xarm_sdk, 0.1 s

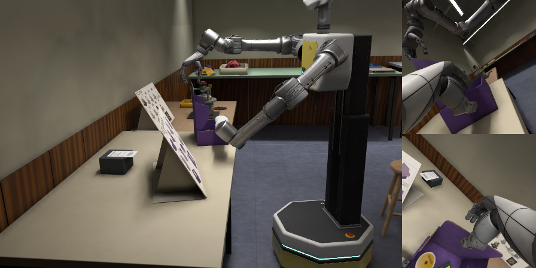R 740 16 1111, -4 0 -100, 100 0 -4, 45, tips 14 20 134, 25 81 136, 7 82 135, -11 82 131. L 600 113 863, 0 -72 -69, 0 69 -72, 40, tips 14 -23 134, 25 -79 135, 7 -79 136, -11 -79 131. Base. Camera 846 1962 1385, -7 -96 -28, -100 8 -3
right.set_servo_cartesian([740.1, 16.2, 1111.4, -177.5, 0.2, 90.1])
right.set_gripper_position(372)
right.move_thumb(13.5, 19.8, 134.2)
right.move_index(24.7, 81.0, 135.5)
right.move_middle(6.8, 81.7, 135.3)
right.move_ring(-11.0, 82.0, 131.2)
left.set_servo_cartesian([599.9, 113.2, 862.8, -133.9, -0.2, -180.0])
left.set_gripper_position(325)
left.move_thumb(14.0, -22.9, 134.1)
left.move_index(24.9, -78.5, 135.2)
left.move_middle(6.6, -78.9, 135.6)
left.move_ring(-10.8, -79.3, 131.5)
base.move(0.0, 0.0, 0.0)

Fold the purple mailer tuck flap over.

right.set_servo_cartesian([739.8, 15.7, 1091.2, -177.0, 0.0, 90.2])
right.set_gripper_position(298)
right.move_thumb(14.5, 23.8, 134.2)
right.move_index(24.7, 76.0, 135.5)
right.move_middle(6.8, 76.7, 135.3)
right.move_ring(-11.0, 77.0, 131.2)
left.set_servo_cartesian([599.9, 113.4, 850.5, -134.0, -0.2, -179.9])
left.set_gripper_position(321)
left.move_thumb(13.9, -23.1, 134.1)
left.move_index(24.9, -79.2, 135.3)
left.move_middle(6.6, -78.3, 135.5)
left.move_ring(-10.9, -79.1, 131.5)
base.move(0.0, -0.1, 0.0)
